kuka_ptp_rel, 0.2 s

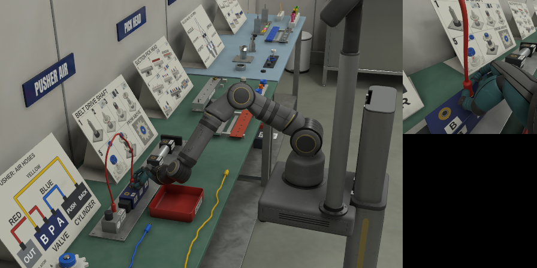R joints -6 53 32 95 60 -59 13, 618 199 58, 71 34 -61, 48 -88 6, 4, tips 17 28 90, 15 49 92, 5 38 52. Torso joints 570. Camera -167 1662 1058, 30 -84 -44, -94 -33 -2

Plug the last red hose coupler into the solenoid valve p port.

PTP_REL {A1 -0.31, A2 0.20, A3 0.04, A4 -0.01, A5 0.04, A6 -0.33, A7 0.16}
GRIP(0.0)
